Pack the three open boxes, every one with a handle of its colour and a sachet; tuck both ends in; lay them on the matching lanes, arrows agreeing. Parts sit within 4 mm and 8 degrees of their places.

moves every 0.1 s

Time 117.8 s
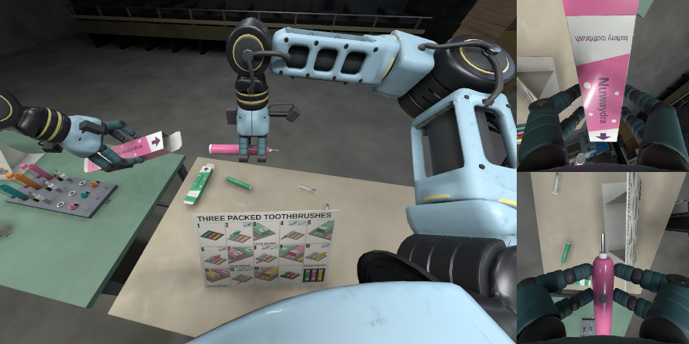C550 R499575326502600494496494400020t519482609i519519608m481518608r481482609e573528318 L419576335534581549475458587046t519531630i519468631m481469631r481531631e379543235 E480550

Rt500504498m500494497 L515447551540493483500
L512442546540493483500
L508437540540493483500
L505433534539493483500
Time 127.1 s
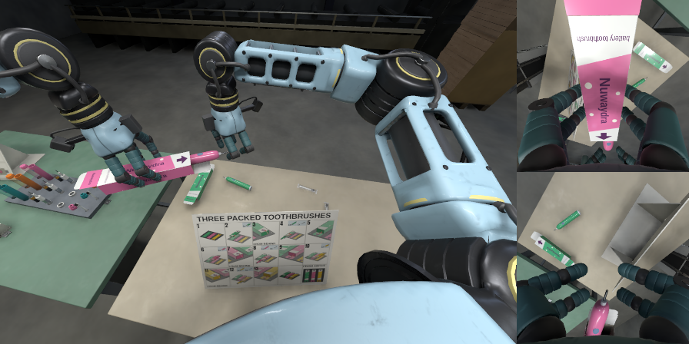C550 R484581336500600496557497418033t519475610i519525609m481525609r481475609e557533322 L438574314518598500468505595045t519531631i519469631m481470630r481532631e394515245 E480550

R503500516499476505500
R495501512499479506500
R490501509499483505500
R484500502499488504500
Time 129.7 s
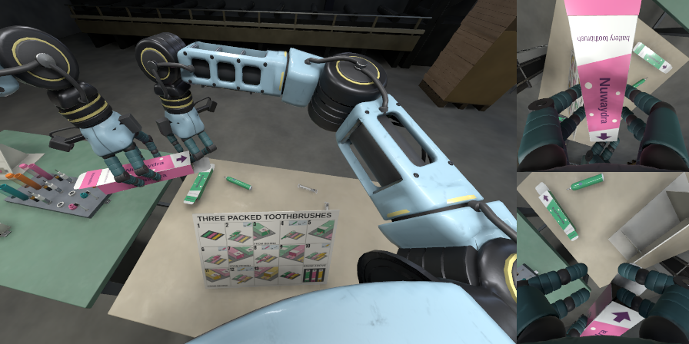C550 R458581332495600493576500435033t519475610i519525609m481525609r481475609e536534319 L438574314518598500469505595046t519531631i519469631m481470630r481532631e395515245 E480550

R521501504500506500500t500501499i500498499m500498499r500502499
R540504509500512500500t500503498i500495498m500495498r500505498
R558514515500518499500t500501499i500498499m500498499r500502499
R567526517500520499500i500500501m500500501r500500501
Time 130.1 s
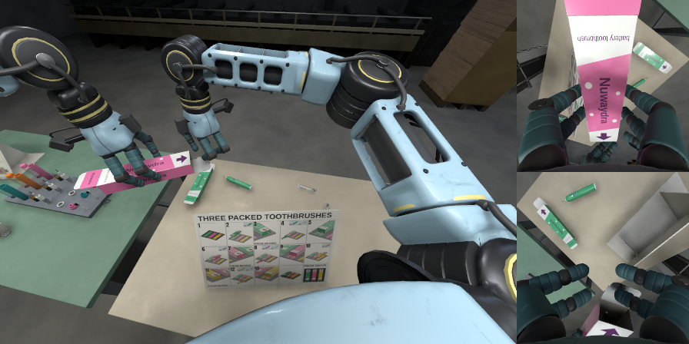C550 R469583335494600495568500427029t519477608i519522608m481522608r481478608e545534322 L439574314518598501469505595046t519531631i519469631m481470630r481532631e395515245 E480550

R571538519500521498500m500502501
R572546519501521498500m500501501
R573551519501522498500r500499500
R572553518500522498500
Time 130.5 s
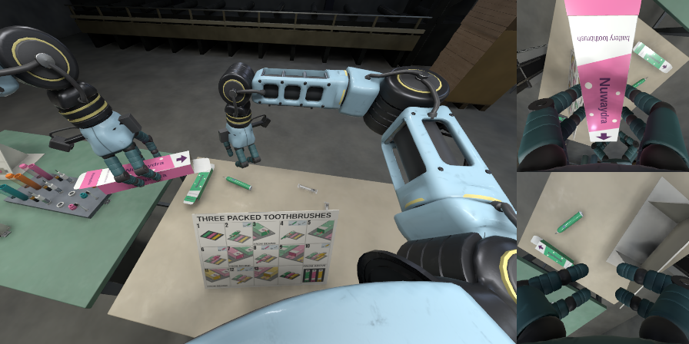C550 R490597341494600497550500413030t519477609i519523609m481523609r481476609e564539323 L438574314518598500469505595046t519531631i519469631m481470630r481532631e394515245 E480550

R573554518500522498500
R573554518500522498500e553521485
R572554519501521498500e549517482
R572554519501521498500
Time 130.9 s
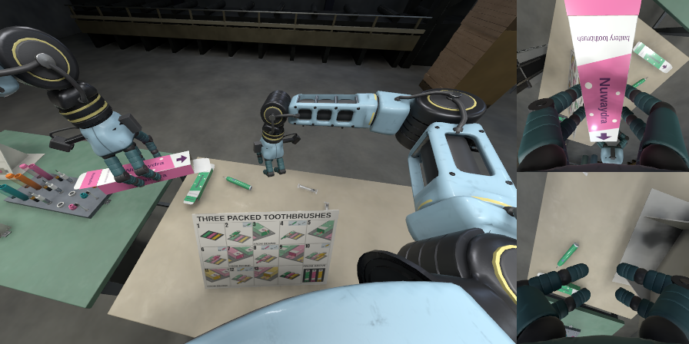C550 R511613347495600498529500404031t519477609i519523609m481523609r481476609e582546319 L438574314518598500469505595046t519531631i519469631m481470630r481532631e394515245 E480550

R571554519501521498500
R572553518500522498500
R572553519500522498500
R572553519500522498500
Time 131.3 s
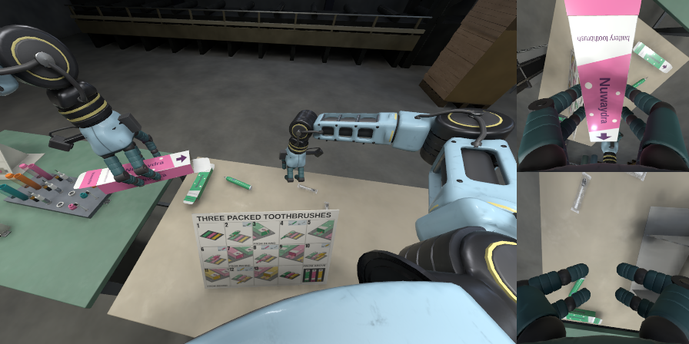C550 R533629354496600499506499400031t519477609i519523609m481523609r481476609e594551312 L438574314518598500469505595046t519531631i519469631m481470630r481532631e394515245 E480550

R572554519501522498500
R572554519501521497500
R572554519501521497500
R571553518501521497500e503513496
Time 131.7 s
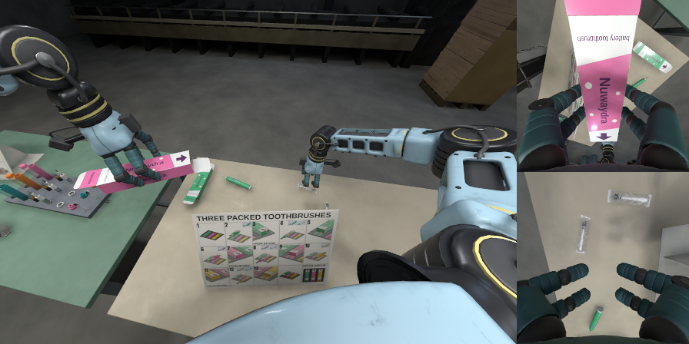C550 R554646360498600499484499401031t519477609i519523609m481523609r481476609e599556308 L438574314518598500468505595046t519531631i519469631m481470630r481532631e394515245 E480550

R566549517501520498500
R559543516501518498500
R545533513501514499500 Li500513497m500513497r500485497
R532523509501510499500
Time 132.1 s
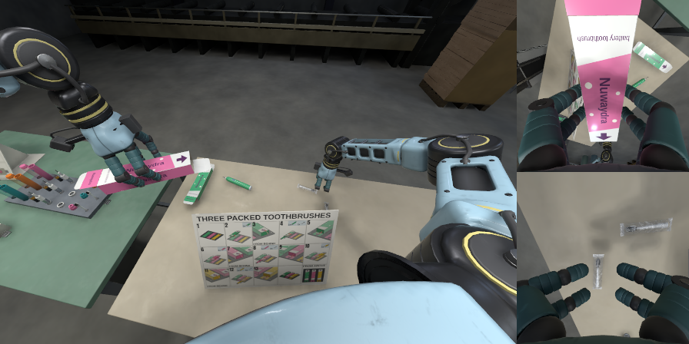C550 R572660365499600499466499406031t519477609i519523609m481523609r481476609e599561307 L438574314518598500468505595046t519531631i519469631m481470630r481532631e394515245 E480550

R518513505501506499500
hold
hold
hold
hold
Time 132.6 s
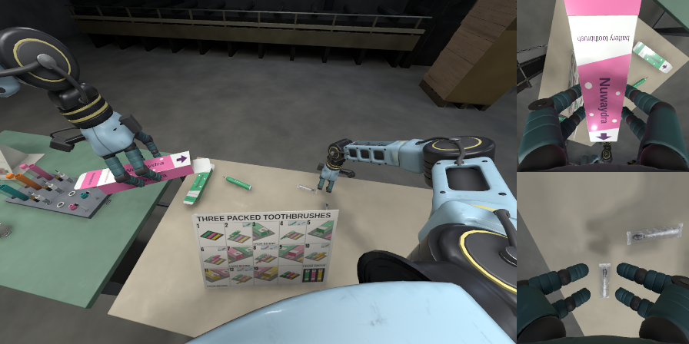C550 R575662366500600500462500407031t519477609i519523609m481523609r481476609e598563308 L438574314518598500469505595046t519531631i519469631m481470630r481532631e394515245 E480550

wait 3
R498498498
hold
hold
R499499499
R499499499
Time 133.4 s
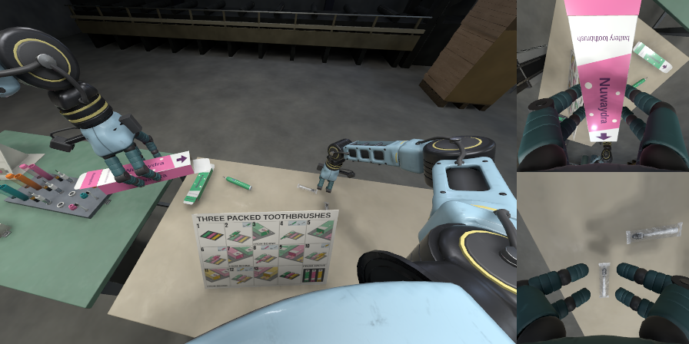C550 R575662366500600500463500407031t519477609i519523609m481523609r481476609e598563308 L438574314518598500469505595046t519531631i519469631m481470630r481532631e394515245 E480550

hold
hold
R498514498500501500500
R496528497
R496539496501502500500
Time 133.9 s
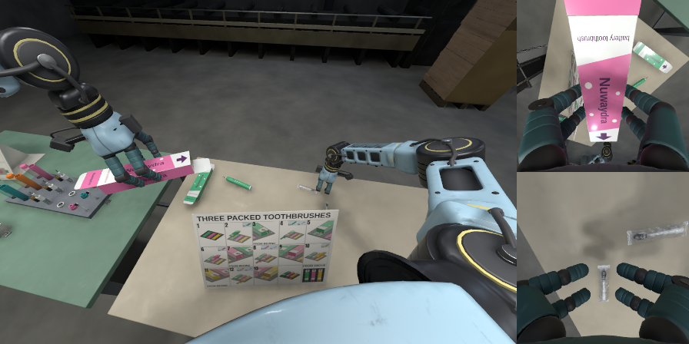C550 R574667366500600499462499408031t519477609i519523609m481523609r481476609e596564309 L438574314518598500469505595046t519531631i519469631m481470630r481532631e394515246 E480550

R496539497
R498534498
R499527498
R500518498
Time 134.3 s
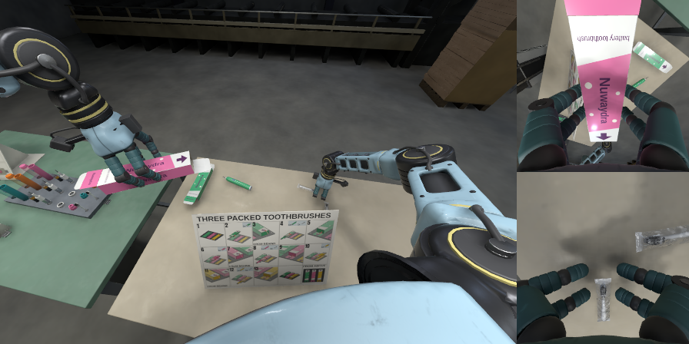C550 R574678366500600500461500408031t519477609i519523609m481523609r481476609e591571310 L438574314518598500468505595046t519531631i519469631m481470630r481532631e394515245 E480550

R499511499
R499505499
hold
hold
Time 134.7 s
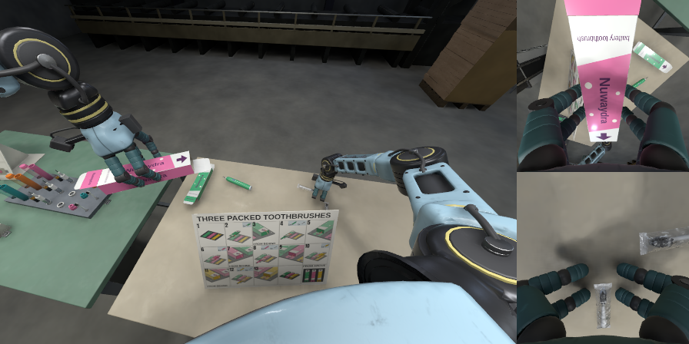C550 R574680366500600500461500408031t519477609i519523609m481523609r481476609e590573311 L438574314518598500468505595046t519531631i519469631m481470630r481532631e394515245 E480550

Rt500505500i500495500m500495500r500505500
hold
Ri500495500m500495500r500505500
Rt500505500i500495500m500495500r500505500
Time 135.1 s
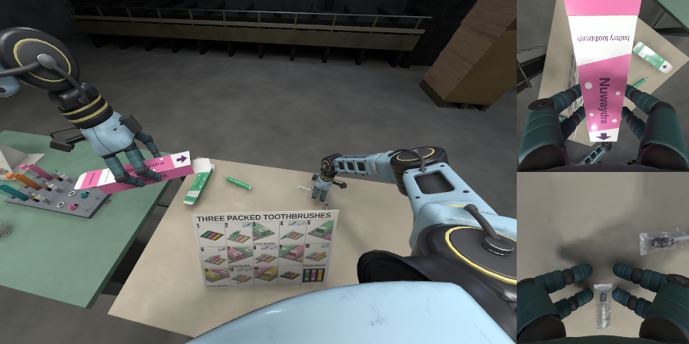C550 R574680366500600501461500408021t519481609i519519609m481519609r481481609e590573311 L438574314518598500469505595046t519531631i519469631m481470630r481532631e394515245 E480550

Rt500504500i500495500m500495500r500505500
Rt500504500i500495500m500495500r500505500
Rt500505500i500495500m500495500r500505500
Ri500495500m500495500r500505500
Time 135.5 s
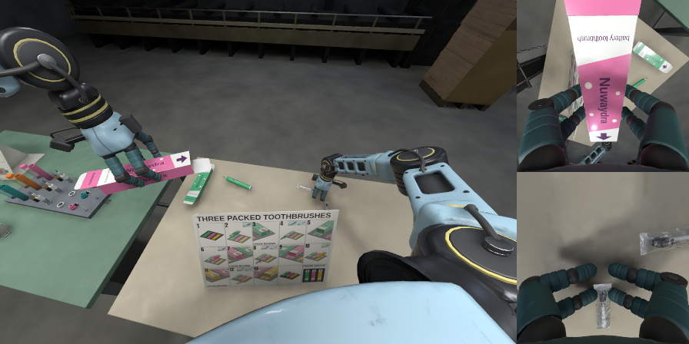C550 R574680366500600501461500408010t519487609i519513609m481514609r481486609e590573311 L438574314518598500469505595046t519531631i519469631m481470630r481532631e394515245 E480550

Rt500504500i500496500m500500499r500499500
Rt500500499i500499498m500498498r500502498
Rt500500499i500498498m500496497r500504497
hold
Rt500502499i500497498m500495498r500505498
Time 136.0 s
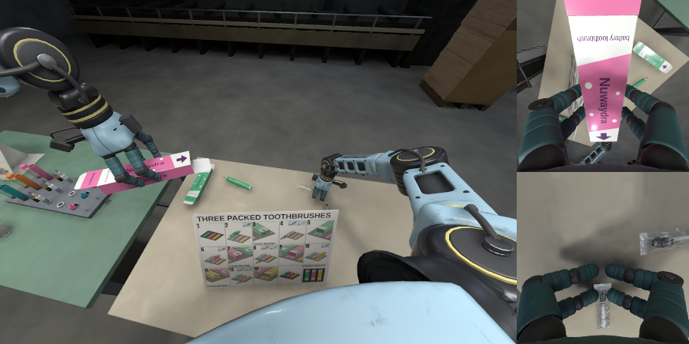C550 R574680366500600501461500408005t519488608i519510608m481512608r481487608e590573311 L438574314518598500469505595046t519531631i519469631m481470630r481532631e394515245 E480550

Rm500495498r500505498
Ri500497499
Rt500501499i500497499m500494497r500506497
Rt500501499m500494496
Rt500502499i500498499m500493496r500507496
Rt500501500
Rm500494496
Rr500506496
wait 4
R500496498
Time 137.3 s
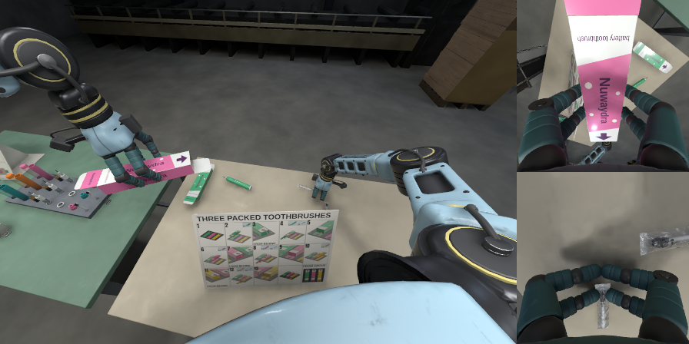C550 R574680366500600501461500408000t519491607i519506606m481511608r481488608e590573311 L438574314518598500469505595046t519531631i519469631m481470630r481532631e394515245 E480550

R500491498
R499482498
R497473497500499500500
R490461495499497500500
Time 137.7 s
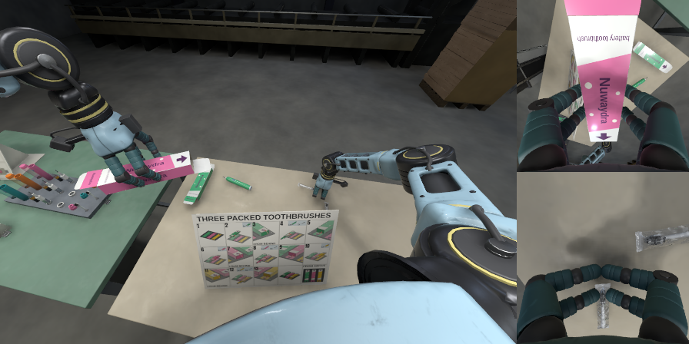C550 R574676365500600501461501408000t519491607i519506606m481511608r481488608e592570310 L438574314518598500469505595046t519531631i519469631m481470630r481532631e394515245 E480550

R483451491499495500500
R472441486499492500500
R462435482499489500500
R454431478499487500500
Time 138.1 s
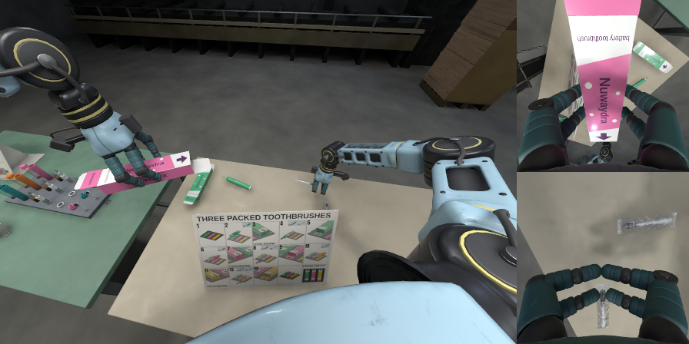C550 R567660362500600500467500406000t519491607i519506606m481511608r481488608e599562307 L438574314518598500469505595046t519531631i519469631m481470630r481532631e394515245 E480550

R449429476498485500500e509474496
R447428474498484500500 Le502498501
R446428474498484500500
R446428474497484500500
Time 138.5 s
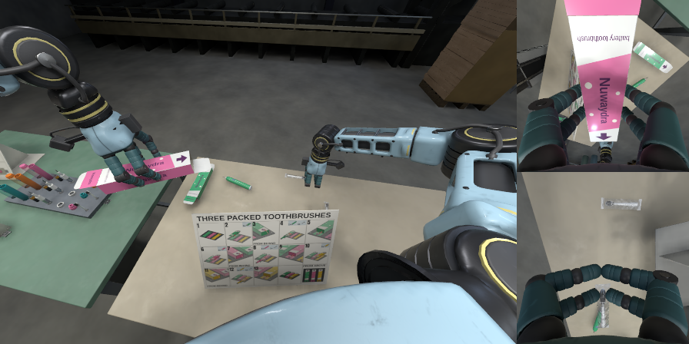C550 R552639356500600500482500402000t519491607i519506606m481511608r481488608e602554306 L438574315518598500469505595046t519531631i519469631m481470630r481532631e394514245 E480550

R447428473497484500500
R447427473497484500500
R446427473498484500500
R446427474498484500500
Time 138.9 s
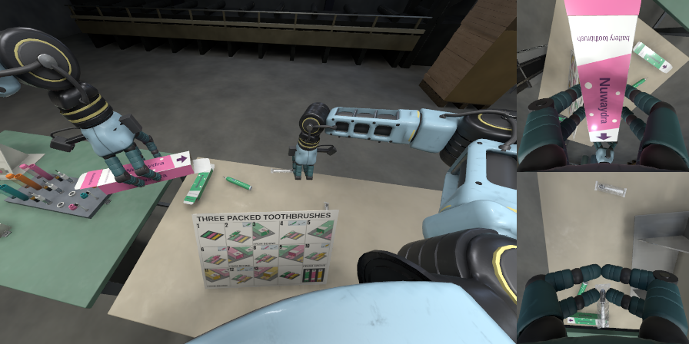C550 R536617348500600498499498400000t519491607i519506606m481511608r481488608e599548308 L438574314518598500469505595046t519531631i519469631m481470630r481532631e395514245 E480550

R446428474498484500500
R446428474498484500500
R446428473498484500500
R445431473498484500500e457469518
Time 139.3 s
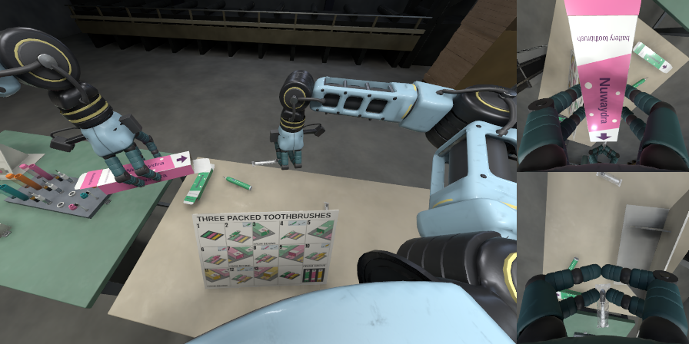C550 R520596341501600497515497401000t519491607i519506606m481511608r481488608e590541314 L438574314518598500469505595046t519531631i519469631m481470630r481532631e395514245 E480550

R445437473498485500500e453468516
R448448475498488500500
R453461478498491500500
R463476483499494500500
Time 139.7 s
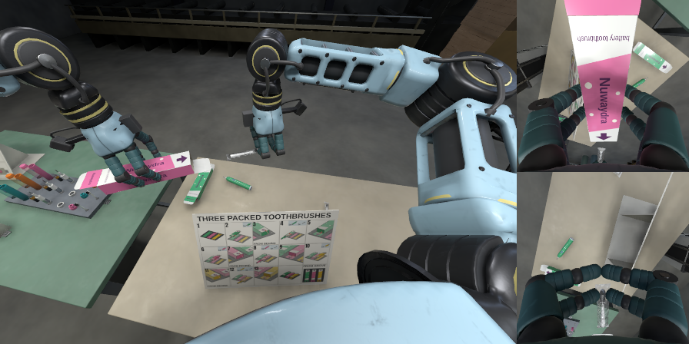C550 R504579334502600496528496404000t519491607i519506606m481511608r481488608e577532318 L438574314518598500469505595046t519531631i519469631m481470630r481532631e395514245 E480550

R473488488
R484495492
hold
hold
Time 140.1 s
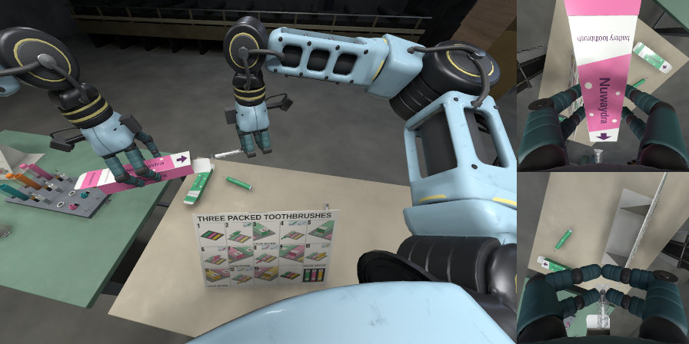C550 R497576331502600496531495405000t519491607i519506606m481511608r481488608e571530319 L438574314518598500469505595046t519531631i519469631m481470630r481532631e395514245 E480550

hold
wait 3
R501500499
R502500499
hold
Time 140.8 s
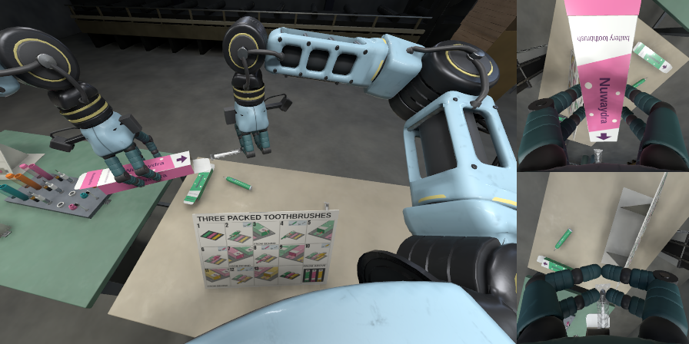C550 R497576331502600496531495405000t519491607i519506606m481511608r481488608e571530319 L438574314518598500469505595046t519531631i519469631m481470630r481532631e395514245 E480550

R502500499
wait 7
B500500499
B500499498
B499499497
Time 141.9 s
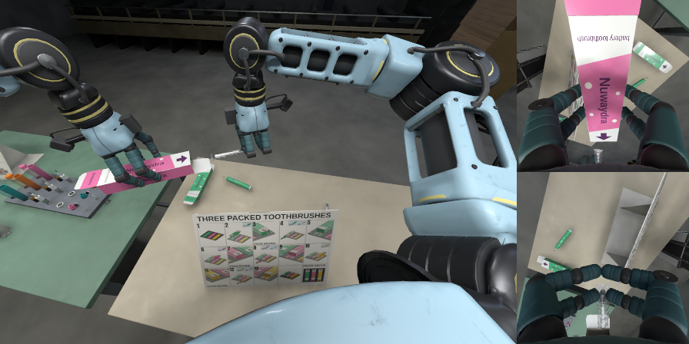C550 R497576331502600496531495405000t519491607i519506606m481511608r481488608e571530319 L438574314518598500469505595046t519531631i519469631m481470630r481532631e395514245 E480550

B499499496
B499499494
B499499493
B498499493
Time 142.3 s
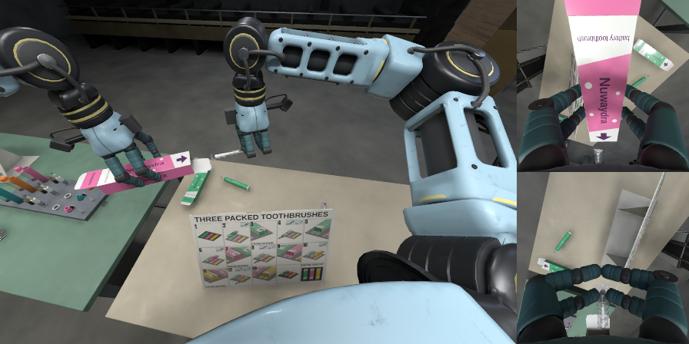C550 R497576331502600496531495405000t519491607i519506606m481511608r481488608e571530319 L438574314518598500469505595046t519531631i519469631m481470630r481532631e395514245 E480550

Lt500490499i500512498m500513498r500485496 B498498492
B498498491
B498498489
B497497488
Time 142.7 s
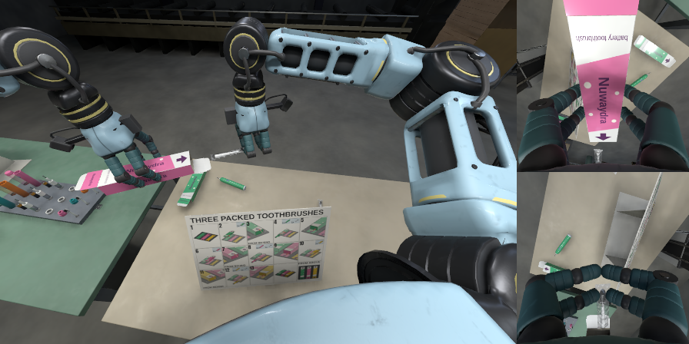C550 R497576331502600496531495405000t519491607i519506606m481511608r481488608e571530319 L438574314518598500469505595046t519530631i519468631m481469631r481531631e395514245 E480550

Lt500492499i500514498m500515497 B497497488
B497497487
B497497486
B497497485
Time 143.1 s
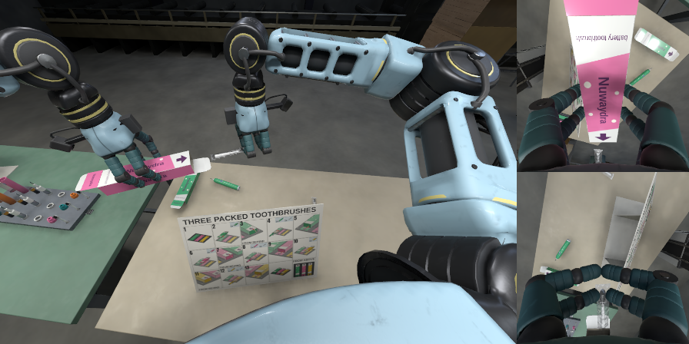C550 R497576331502600496531495405000t519491607i519506606m481511608r481488608e571530319 L438574314518598500469505595046t519531631i519468631m481469631r481531631e395514245 E480550

B497497485
B497497484
B497496484
B496496483
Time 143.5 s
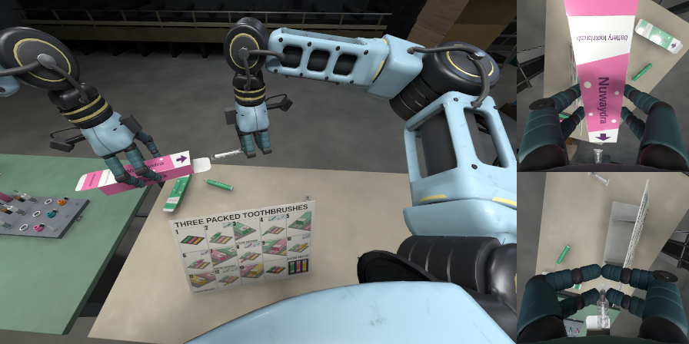C550 R497576331502600496531495405000t519491607i519506606m481511608r481488608e571530319 L438574314518598500469505595046t519531631i519468631m481469631r481531631e395514245 E480550

B496496483
B496496482
B496496482
B496496481
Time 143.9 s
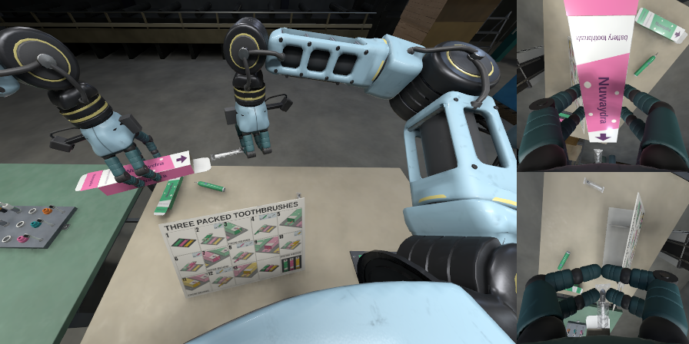C550 R497576331502600496531495405000t519491607i519506606m481511608r481488608e571530319 L438574314518598500469505595046t519531631i519468631m481469631r481531631e395514245 E480550

B496496481
B496496481
B496496481
B496496481
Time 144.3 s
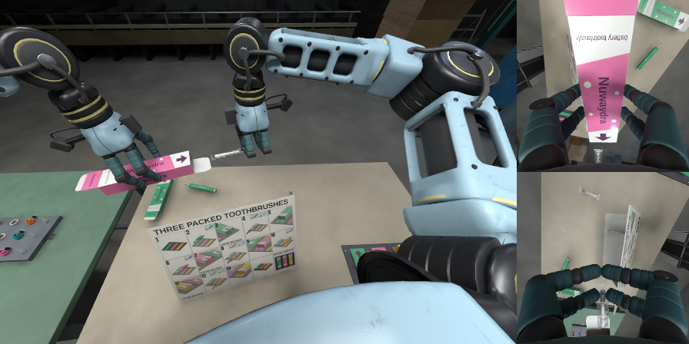C550 R497576331502600496531495405000t519491607i519506606m481511608r481488608e571530319 L438574314518598500469505595046t519531631i519468631m481469631r481531631e395514245 E480550

B496496481
B496496481
B496496481
B496496482
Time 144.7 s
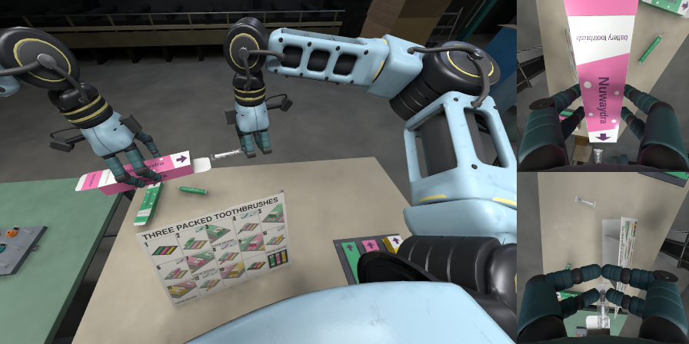C550 R497576331502600496531495405000t519491607i519506606m481511608r481488608e571530319 L438574314518598500469505595046t519531631i519468631m481469631r481531631e395514245 E480550

B496496482
B496496482
B496496482
B497496483
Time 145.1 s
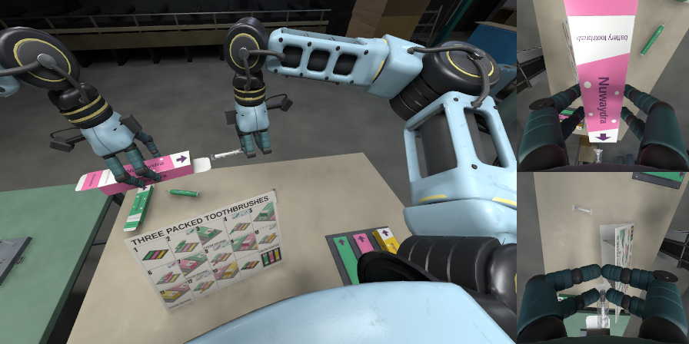C550 R497576331502600496531495405000t519491607i519506606m481511608r481488608e571530319 L438574314518598500469505595046t519531631i519468631m481469631r481531631e395514245 E480550

B497497484
B497497484
B496497484
B497497485
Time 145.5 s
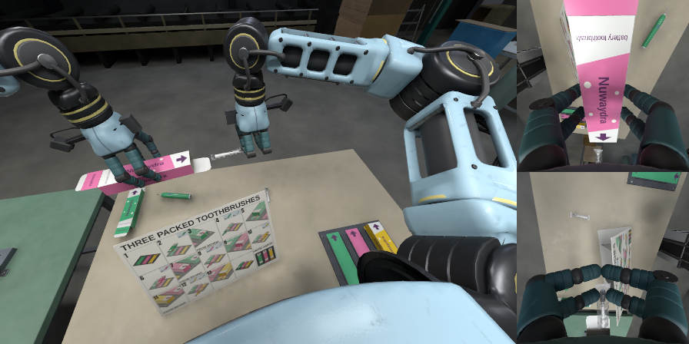C550 R497576331502600496531495405000t519491607i519506606m481511608r481488608e571530319 L438574314518598500469505595046t519531631i519468631m481469631r481531631e395514245 E480550

B497497486
B497497487
B497497488
B498497489
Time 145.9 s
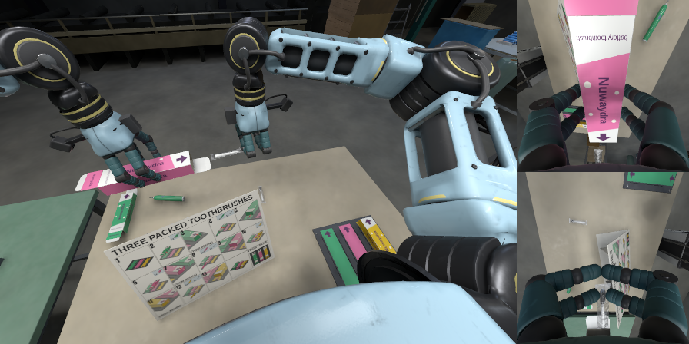C550 R497576331502600496531495405000t519491607i519506606m481511608r481488608e571530319 L438574314518598500469505595046t519531631i519468631m481469631r481531631e395514245 E480550

B498498490
B498498491
B498498491
B498498492
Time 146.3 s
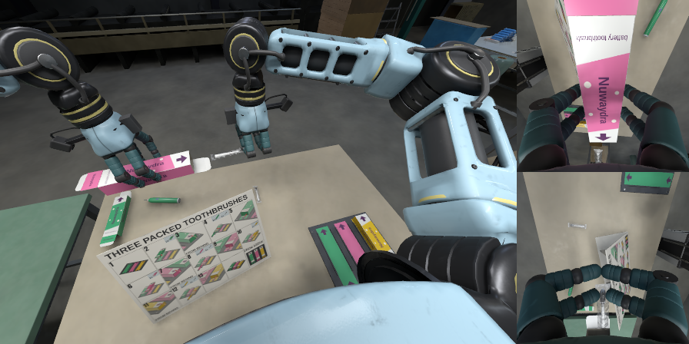C550 R497576331502600496531495405000t519491607i519506606m481511608r481488608e571530319 L438574314518598500469505595046t519531631i519468631m481469631r481531631e395514245 E480550

B499499493
B499499495
B499499496
B499499497
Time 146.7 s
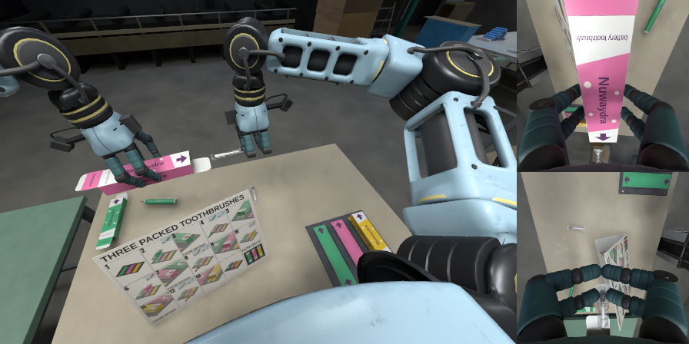C550 R497576331502600496531495405000t519491607i519506606m481511608r481488608e571530319 L438574314518598500469505595046t519531631i519468631m481469631r481531631e395514245 E480550

B500500498
B500500499
B499499493
B496496482
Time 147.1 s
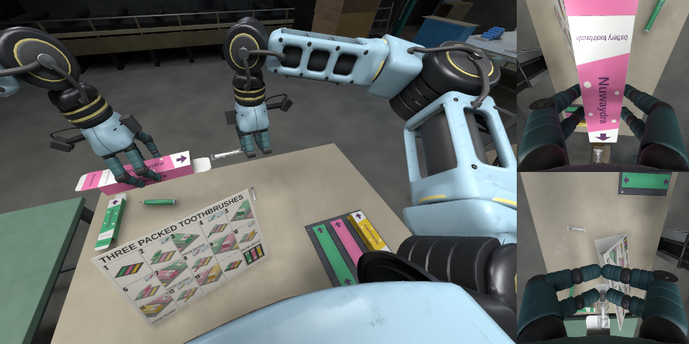C550 R497576331502600496531495405000t519491607i519506606m481511608r481488608e571530319 L438574314518598500469505595046t519531631i519468631m481469631r481531631e395514245 E480550

B494494473
B495494476
hold
hold
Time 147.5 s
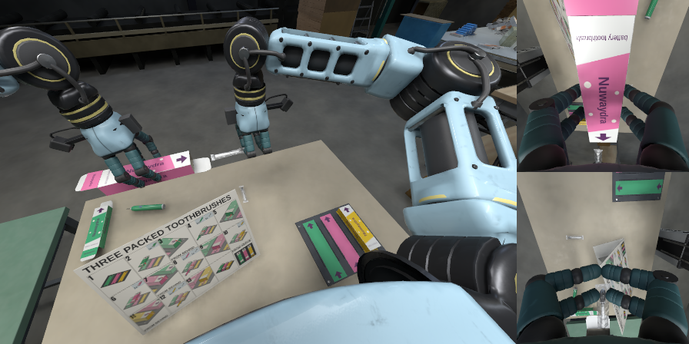C550 R497576331501600496531496405000t519491607i519506606m481511608r481488608e570530319 L438574314517598501469505595046t519531631i519468631m481469631r481531631e393514245 E480550

hold
Li500515497r500487498
hold
hold
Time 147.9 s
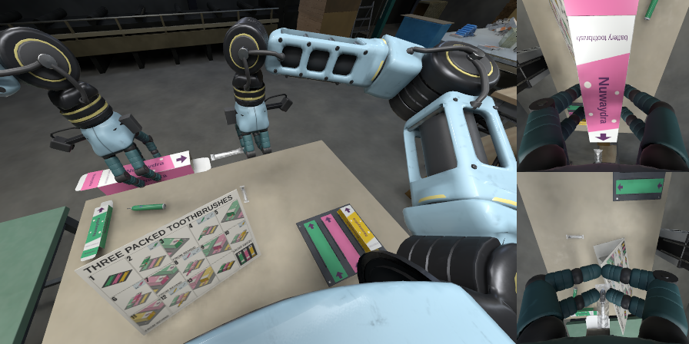C550 R497576331502600495531495405000t519491607i519506606m481511608r481488608e572530319 L439574314518598500469505595046t519531631i519469631m481469631r481531631e396514245 E480550

hold
hold
hold
hold
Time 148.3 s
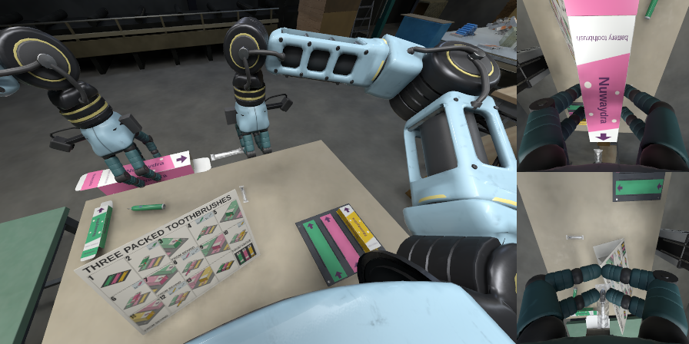C550 R497576331502600496531495405000t519491607i519506606m481511608r481488608e570530319 L438574314518598500469505595046t519531631i519469631m481470631r481532631e394514245 E480550

hold
hold
hold
hold
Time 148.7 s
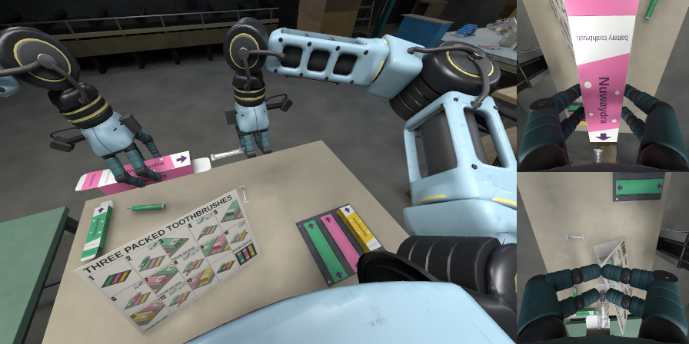C550 R497576331502600496531495405000t519491607i519506606m481511608r481488608e571530319 L438574314518598500469505595046t519531631i519469631m481470631r481532631e395514245 E480550

hold
hold
R488502497503499500500 L500500499501500500500
R477503495505498500500 L500500498502500501500
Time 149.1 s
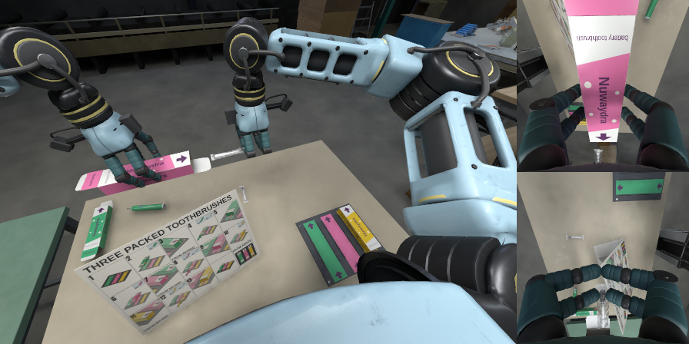C550 R497576331502600496531496405000t519491607i519506606m481511608r481488608e570530319 L438574314518598501469505595046t519531631i519469631m481470631r481532631e395514245 E480550

R468505491 L500499498503500501500
R465505488503498501500 L500499498503500501500
R464505486 L500499498503500501500
R465504485
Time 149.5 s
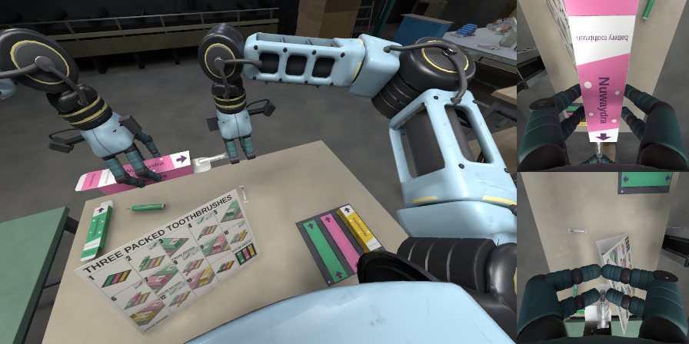C550 R487578328502600500533499406000t519491607i519506606m481511608r481488608e562529321 L438574314517599503468502595046t519531631i519469631m481470631r481532631e395514244 E480550

R465504485 L501499498502500501500
R465504484 L501499499
R467504485
R471503487 L501499499501500500500
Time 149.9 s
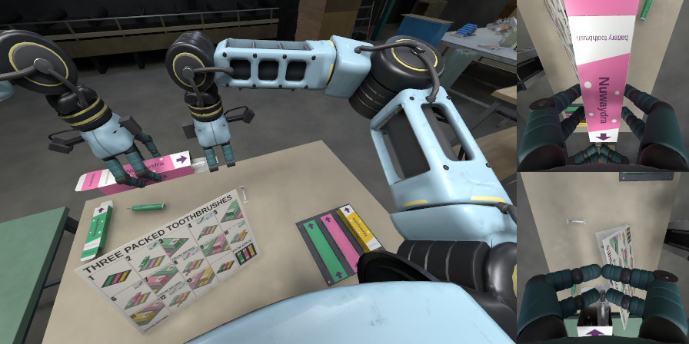C550 R476579324502600500533499406000t519491607i519506606m481511608r481488608e551529321 L438574314516599505468500595046t519531631i519469631m481470631r481532631e394513244 E480550

R478503490
R485502493
R492501495t500497501i500504501m500498498r500502498
Rt500490502i500512503m500506500r500494500
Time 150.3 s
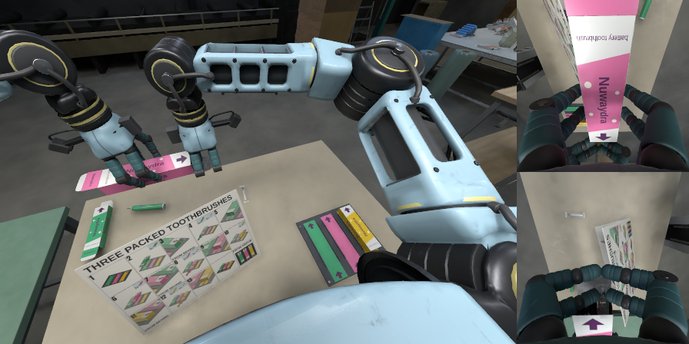C550 R470580322501600500533499406000t519491607i519506606m481511608r481488608e546529320 L438574314516599505468500595046t519531631i519469631m481470631r481532631e394514243 E480550

Rt500486502i500517503m500512500r500489500
Rt500488502m500513501r500488501
Rm500509501
Rr500496500
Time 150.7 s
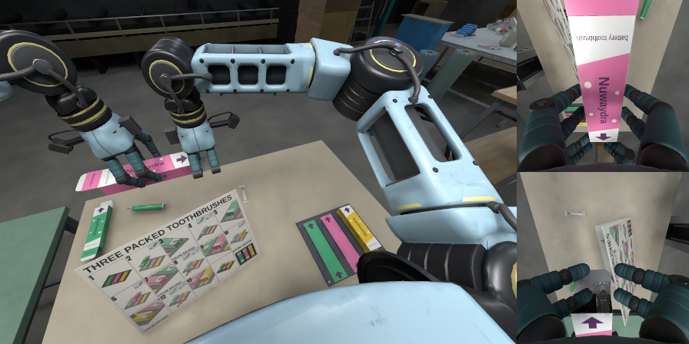C550 R469580322501600500533500406028t519477609i519522609m481522609r481478609e545529320 L438574314516599505468500595046t519531631i519469631m481470631r481532631e394514243 E480550

Rt500499500i500502500r500499500
R502497499t500496502i500504502m500504502r500497502
R507487500499500504500t500485512i500517515m500517515r500483515
R512477500497500510500t500477521i500525522m500524522r500476522
